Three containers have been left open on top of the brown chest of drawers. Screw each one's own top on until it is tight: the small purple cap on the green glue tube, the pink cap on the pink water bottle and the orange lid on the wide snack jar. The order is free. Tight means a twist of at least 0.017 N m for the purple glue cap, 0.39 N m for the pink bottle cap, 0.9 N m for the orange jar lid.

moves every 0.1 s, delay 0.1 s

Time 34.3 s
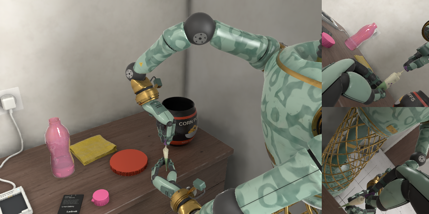C527 R504615420503600498567497426000t513532604i514548606m505537553e524539420 L504633419510483598599495489003t513469605i518454605m503454605e534600343

L501499499
hold
hold
R502500499
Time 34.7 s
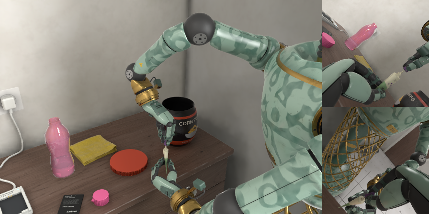C527 R504615420503600498567497426000t513532605i514548606m505538552e524539420 L504633419510482598599495489003t513469605i518454605m503454605e534600343

R503501499
R502502499
R501504499
R501505499
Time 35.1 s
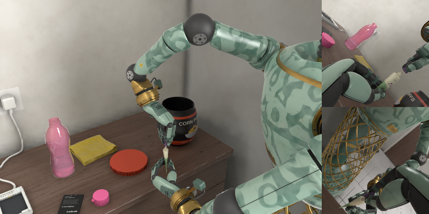C527 R504616420503600498567497426000t513532605i514548606m505538552e524539420 L504633419510482598599495489003t513469605i518454605m503454605e534600343

R501505499
R501504499
R502503499
R502502500
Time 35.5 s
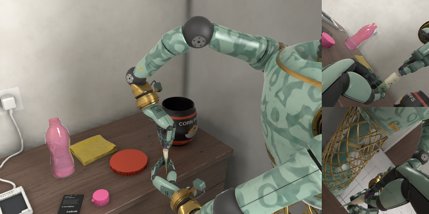C527 R504618419503600498567497426000t513532605i514548606m505538552e524541420 L504633419510482598599495489003t512469605i518454605m503454605e534600343

hold
hold
hold
Re499501507
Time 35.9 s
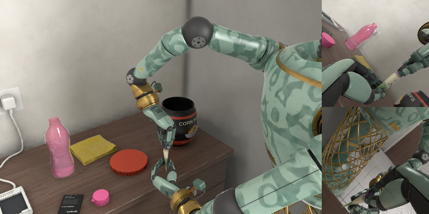C527 R504618420503600498567497426000t513532605i514548606m505538552e523541420 L504633419510482598599495489003t512469605i518454605m503454605e534600343

Re499498516
Re499497522
Re499498523
Re499500523
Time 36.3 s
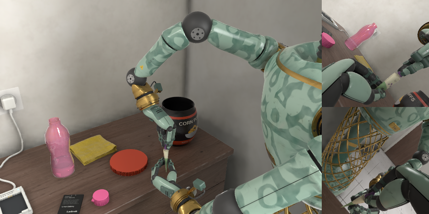C527 R504618420503600498567497426000t513532605i514548606m505538552e524539426 L504633419510483598599495489003t512469605i518454605m503454605e534600343

Re500502523
R501500499500503500500
R501500499500507500500e500502511 L501499499500499500500
R501499499500512500500
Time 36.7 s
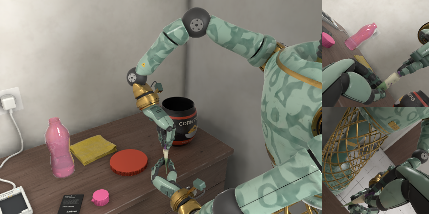C527 R504618420503600498565497424000t513532605i514548606m505538552e524538435 L504633419510483598599495489003t512469605i518454605m503454605e534600343

R502499499500516500500 L502499499500498500500
R502500499500522500500 L502500499500497500500t501491497
R501500500500528500500 L501500499500497500500
R501500500500533500500e509491516 L501499499500497500500
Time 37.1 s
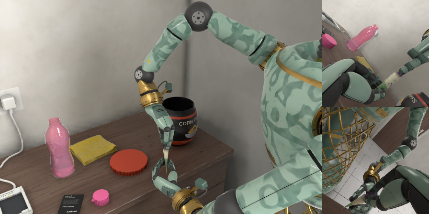C527 R504619419502600497540497409000t513532605i514548606m505538552e526535439 L504633419507483598600495492003t512469605i518454605m503454605e535601343

R501499500500536500500 L502499499500497500500
R501499500500538500500 L502499499500497500500
R500499500500539500500e514492523 L502499499500496500500
R500500500500538501500 L502500499500496501500
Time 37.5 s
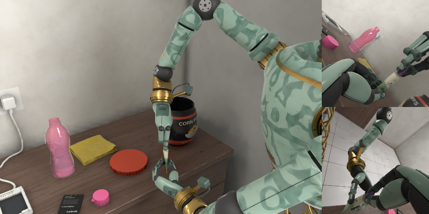C527 R504618420500600496485497401000t513532605i514548606m505538552e531530447 L504633419502483598600495497003t512469605i518454605m503454605e535601343

R500500500500537501500 L502500499500496501500
R502501499500532499500 L501499500500497500500e504505499
R504501499500526498500e527549558 L501499500500497500500e503504499
R503500502501523499500e521547539 L501500499500497500500
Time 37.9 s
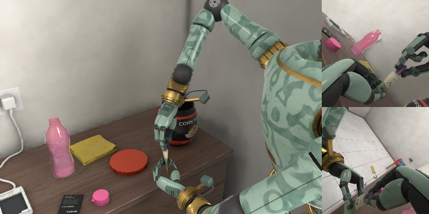C527 R504619419500600496438497421000t513532605i514548606m505538552e541535467 L504633419496483598600495503003t512469604i518453605m503454605e537603342

R500500502502527501500 L501499499501497500500
R500500500501533501500 L501499498501497500500
R500500500500538501500 L501499498500496500500
R501500500500540501500 L502500499500495500500
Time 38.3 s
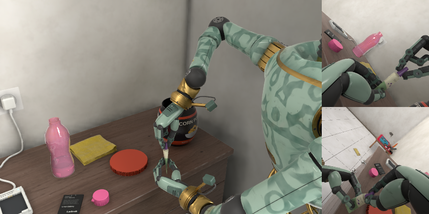C527 R504619420498600498410497456000t513532605i514548606m505538552e547552478 L504633419492482598600495508003t512469604i518453605m503454605e537603343

R501500500500540500500 L502500499500495500500
R501500500500540500500 L501499499500496500500
R501500500500540500500 L501499499500496500500
R502500500500539500500 L502499500500496500500
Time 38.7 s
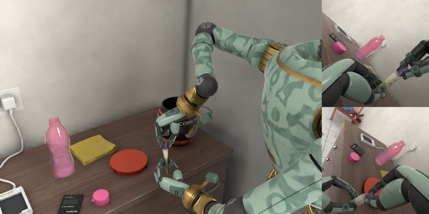C527 R504619421497600499401497515000t513532605i514548606m505538552e536554470 L504633419485483597599495515003t512469604i518453605m503454605e539605343

R502500500501539500500 L502499500500496501500
R502499499501540500500 L502499500500495501500
R502500499500540500500e484498469 L502500499500495500500
R501500499500539500500e488491470 L502500499500496500500
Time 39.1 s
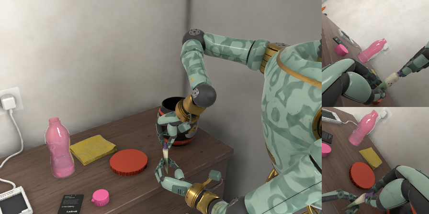C527 R505619420498600501427497569000t513532605i514548606m505538552e526556456 L505633419478483596598495522003t512469604i518453605m503454605e540606344

R501500499500539500500e491487470 L501499499500496500500
R502500499500539500500e494484471 L501499499500496500500
R502499499500535500500e496488476 L502499500501497500500
R501499499500526500500 L502500500501497500500
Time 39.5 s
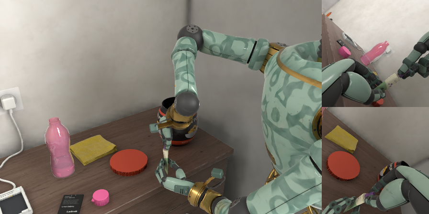C527 R505619420499600503478497597000t513532605i514548606m505538552e522550443 L505633419472483594596495527003t512469604i518453605m503454605e542607345

R503501498500517499500e501483477
R502500499500516500500e505470467 L501500499500499500500
R500498500501517501500e505478472 L501499499500498501500t503491498
R500499500500524500500e504489475 L501499499500497500500
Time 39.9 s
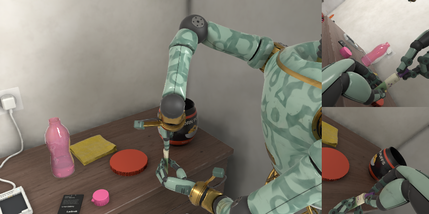C527 R505619420500600503508497600000t513532605i514548606m505538552e522542433 L505633419469482594595495530003t512469604i518453605m503453605e543607346

R501500499500533500500e503495475 L501499499500497500500
R501500498500534500500e502500478 L501499499500497500500
R501500499500531500500e500504484 L501500500500497500500
R501500499500526500500e500506489 L502500500500497500500
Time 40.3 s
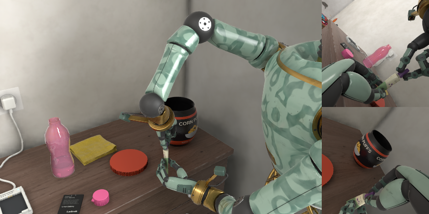C527 R505619420501600503552496585000t513532605i514548606m505538552e524538423 L505633419465483592594495535003t512469605i518453605m503453605e544608347

R502500499500521500500e499506491
R502500499500516500500 L501499499500499500500
R502500499500511500500e499505496 L501499499500499500500
R502500500500506500500
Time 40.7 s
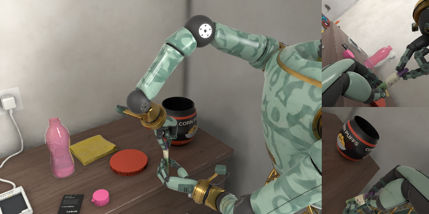C527 R505619420502600503575497566000t513532605i514548606m505538552e524540419 L505633419462483591593495537003t512469605i518453605m503454605e545608348

hold
hold
Rt503508498i501491497
Rt501504499i500496499
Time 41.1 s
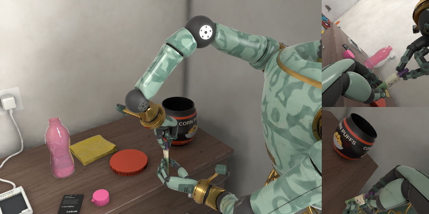C527 R505619420502600503577497564000t513532605i514548606m505538552e524540418 L505633419462483591593495538003t512469605i518453605m503454605e545608348

Rt500499500i500501500
Rt500498500i500502500
Rt500497500i500503500
Rt500496500i500504500
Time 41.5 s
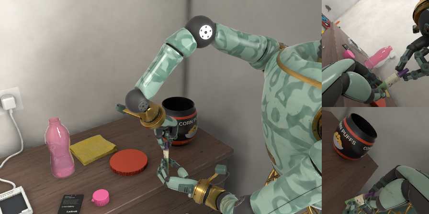C527 R505619420502600503577497564001t514530605i514549606m505538552e524540418 L505633419462483591593495538003t512469605i518453605m503454605e545608348

Rt500491500i500509500m500500502
Rt499489499i499510499m500499506
Rm500500506
Rt499495500m500500505
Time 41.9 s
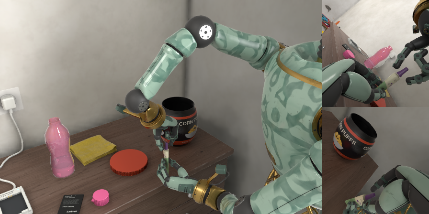C527 R505619420502600503577497564014t513521604i514558606m505537556e524540418 L505633419462483591593495538003t512469605i518453605m503454605e545608348

Rt500498500m500500504
Rm500499504
hold
R501495499
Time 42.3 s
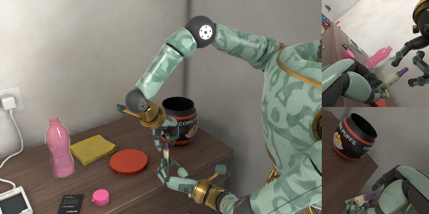C527 R505619420502600503577497564018t513518604i513561605m505537561e524540418 L505633419462483591593495538003t512469605i518453605m503454605e545608348

R501489499
R502487500
R502489500
R501493499
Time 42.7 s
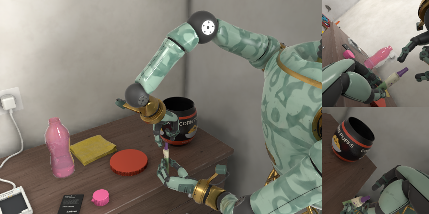C527 R505614420502600503577497564018t513518604i513561605m505536562e525537419 L505633419462483591593495538003t512469605i518453605m503454605e545608348

R501497499
hold
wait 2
Rt500495501i500505501m499500506
Rt500486502i501515502m499506522
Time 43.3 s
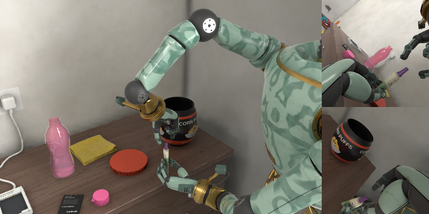C527 R505613420502600503577497564018t513518604i513561605m505536562e526536419 L505633419462483591593495538003t512469605i518453605m503454605e545608348

Rt500477500i502520500m498527538
Rt500477498i502519498m499546536
Rt500484497i502514497m500543521
Rt500491498i502509498m499529506
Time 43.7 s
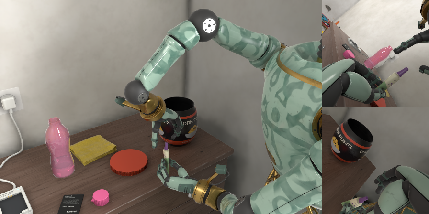C527 R505613420502600503577497564067t513495605i515583605m504567604e526536419 L505633419462483591593495538003t512469605i518453605m503454605e545608348

Ri502504499m500515500
hold
hold
hold
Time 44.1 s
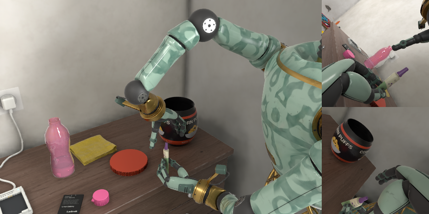C527 R505613420502600503577497564081t512489603i517589604m504589606e526536419 L505633419462483591593495538003t512469605i518453605m503454605e545608348

R502500500500497500500t500505501i501490501m500495499
R502500500500493500500t500512501i501484501m500488499
R501499499500488500500t500514501i500485501m500488500 L501500500500501501500
R501499500500483500500t500513500i500487500m500487500 L500500500500502501500
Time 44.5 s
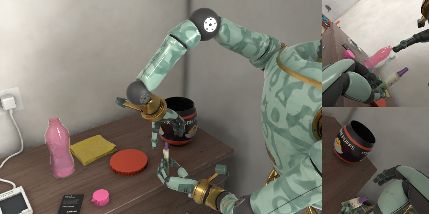C527 R505613420502600503572497569070t513497604i518577605m504581605e526536418 L505633419462483591593495537003t512469605i518453605m503454605e545608348

R502500500500477500500t500512500i500488500m500487500 L500499499500503500500
R501500500500472500500t500513500i500488500m500488500 L501499499500503500500
R501500500500467500500t500513500i500495500m500488500e508489494 L501500499500503500500
R501499500500463500500i500495500m500495500 L500500499500504500500
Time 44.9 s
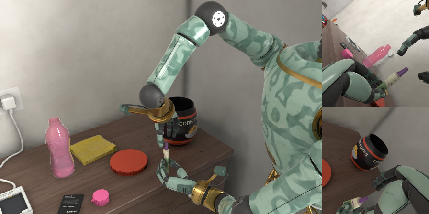C527 R505613420501600503541497591040t513512605i518562605m504566605e529532415 L505633419466483593594495534003t512469605i518453605m503454605e544608347

R501499500500461500500t500503500m500495500 L500499499500504500500
R501500500500461500500i500499500m500499500e513487496 L500499499500503500500
R501500501500462500500t500503500i500497500m500498500e510488502 L500500500500504500500
R500500501500462500500t500502500i500499500m500498500e507489509 L500500500500504500500
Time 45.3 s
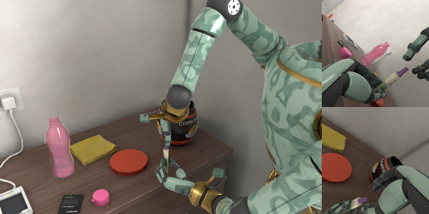C527 R505613420499600503482497598031t513517605i518560605m504561605e535525412 L505633419471483594596495528003t512469605i518453605m503454605e542607346

R500499501500461501500t500503499i500497499m500499500e504490514 L500500499500504500500
R500499501500461501500t500501500i500501500m500499500e501492519 L501500500500504500500
R500500500500461500500e499495523 L501499500500504500500
R500500499500461500500t500499500e496498532 L500499499500504500500
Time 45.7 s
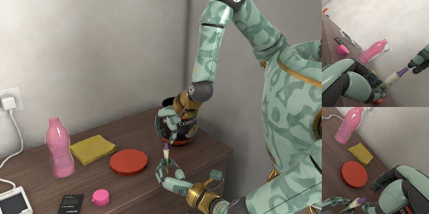C527 R505613421497600502430497572026t513520604i518558605m504560605e538520418 L505633419478483596597495522003t512469605i518453605m503454605e541606345

R500500499500461500500e493504548 L500500499500505500500
R499500499500461500500e494510560 L500500500500505500500
R499500500500461501500e501513562 L500500500500504500500
R500500500500461501500e508514557 L500499499500504500500
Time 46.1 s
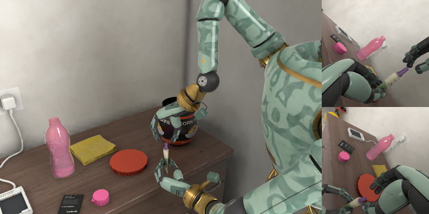C527 R504613420498600500402498520027t513519604i518559605m504559605e536521438 L504633419484483597599495515003t512469605i518453605m503454605e539605343

R500500499500461501500e514517554 L501499499500505501500
R500499498500461501500e517518547 L501499499501505501500
R500499499500461500500e516515535 L500499499501504500500
R500500499501460500500e511510520 L500500499500504500500
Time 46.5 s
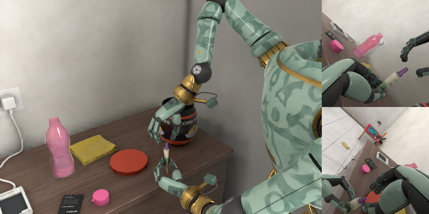C527 R504613420498600498408497461028t513519604i518559605m504559605e542528461 L505633419491482598600496508003t512469605i518453605m503454605e538604343

R500500498500460500500 L500500499500504500500
R500499498500461500500 L500499498500504500500
R501499498500461500500e485493480 L500499498500504500500
R502500498500461500500e479494471 L500500499500504500500
